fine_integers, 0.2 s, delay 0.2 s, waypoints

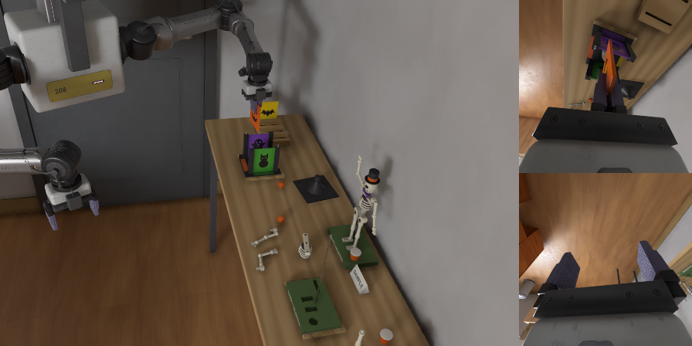R 579 -203 268, 0 0 -100, 0 100 0, 94. L 331 532 242, 0 1 -100, 24 97 1, 3. Base. Camera 1575 -401 1166, -62 49 -62, 57 82 7
57868,-20343,26788,4,31413,-16,9400,33124,53228,24250,3717,31185,82,339,0,0,0

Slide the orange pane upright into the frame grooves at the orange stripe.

57850,-20338,26783,3,31414,-6,9400,35911,49448,22155,5720,30888,83,40,-5,18,-8
